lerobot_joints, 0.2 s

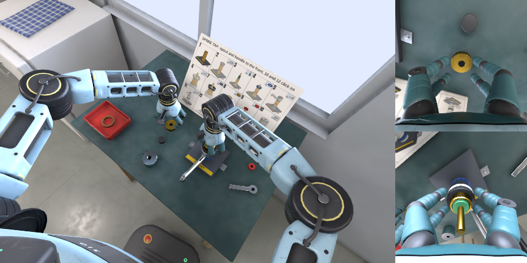R joints 95 14 -106 77 -82 77 14, 511 -27 93, -1 0 -100, -68 -74 0, 45, tips 19 -31 131, 19 30 131, -19 31 131, -19 -31 131. L joints 90 27 -109 70 -83 72 140, 563 163 46, -1 -1 -100, -15 99 -1, 38, tips 19 27 131, 19 -27 131, -19 -27 131, -19 26 131. Torso joints 719. Base. Camera 193 -96 757, 46 17 -87, 43 -90 5
{"right_j1.pos": 94.6, "right_j2.pos": 13.8, "right_j3.pos": -106.0, "right_j4.pos": 76.9, "right_j5.pos": -81.9, "right_j6.pos": 76.6, "right_j7.pos": 14.1, "right_grip.pos": 41, "right_thumb_x.pos": 19.0, "right_thumb_y.pos": -31.2, "right_thumb_z.pos": 130.8, "right_index_x.pos": 18.6, "right_index_y.pos": 30.5, "right_index_z.pos": 131.0, "right_middle_x.pos": -18.6, "right_middle_y.pos": 30.9, "right_middle_z.pos": 131.1, "right_ring_x.pos": -18.6, "right_ring_y.pos": -30.5, "right_ring_z.pos": 131.1, "left_j1.pos": 90.1, "left_j2.pos": 27.1, "left_j3.pos": -109.2, "left_j4.pos": 70.2, "left_j5.pos": -82.8, "left_j6.pos": 71.9, "left_j7.pos": 140.4, "left_grip.pos": 34, "left_thumb_x.pos": 18.6, "left_thumb_y.pos": 27.3, "left_thumb_z.pos": 130.9, "left_index_x.pos": 18.6, "left_index_y.pos": -27.3, "left_index_z.pos": 131.2, "left_middle_x.pos": -18.6, "left_middle_y.pos": -27.4, "left_middle_z.pos": 131.3, "left_ring_x.pos": -18.6, "left_ring_y.pos": 26.5, "left_ring_z.pos": 130.8, "t1.pos": 719.4, "forward.pos": 0.0, "left.pos": 0.0, "turn_left.pos": 0.0}

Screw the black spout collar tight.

{"right_j1.pos": 93.6, "right_j2.pos": 14.2, "right_j3.pos": -104.5, "right_j4.pos": 77.2, "right_j5.pos": -83.6, "right_j6.pos": 77.4, "right_j7.pos": -24.5, "right_grip.pos": 41, "right_thumb_x.pos": 19.1, "right_thumb_y.pos": -31.0, "right_thumb_z.pos": 130.8, "right_index_x.pos": 18.6, "right_index_y.pos": 31.0, "right_index_z.pos": 131.0, "right_middle_x.pos": -18.6, "right_middle_y.pos": 31.2, "right_middle_z.pos": 131.2, "right_ring_x.pos": -18.6, "right_ring_y.pos": -30.4, "right_ring_z.pos": 131.2, "left_j1.pos": 90.1, "left_j2.pos": 27.1, "left_j3.pos": -109.2, "left_j4.pos": 70.2, "left_j5.pos": -82.8, "left_j6.pos": 71.9, "left_j7.pos": 140.4, "left_grip.pos": 34, "left_thumb_x.pos": 18.7, "left_thumb_y.pos": 27.7, "left_thumb_z.pos": 130.9, "left_index_x.pos": 18.6, "left_index_y.pos": -26.9, "left_index_z.pos": 130.5, "left_middle_x.pos": -18.6, "left_middle_y.pos": -27.0, "left_middle_z.pos": 130.6, "left_ring_x.pos": -18.6, "left_ring_y.pos": 26.9, "left_ring_z.pos": 130.5, "t1.pos": 719.4, "forward.pos": -0.1, "left.pos": -0.1, "turn_left.pos": 0.0}
